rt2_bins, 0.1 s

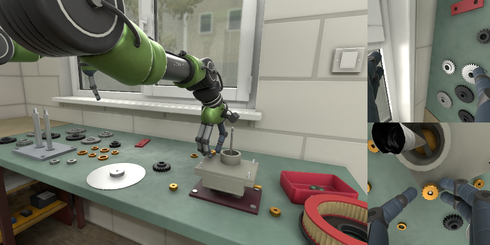R 445 -279 106, 1 0 -100, -92 38 -1, 32, tips 0 -26 145, 12 24 146, -12 24 146. L 563 260 288, 69 1 -72, -72 1 -69, 126, tips 0 75 145, 12 -74 147, -12 -74 147. Base. Camera -121 -441 315, 89 41 -21, 42 -91 2

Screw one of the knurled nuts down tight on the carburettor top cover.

0 128 128 128 128 129 127 206 128 128 128 128 128 128 128 128 128 128 128 128 128 128 128 0 128 128 128 128 128 128 128 128 128 128 128 128
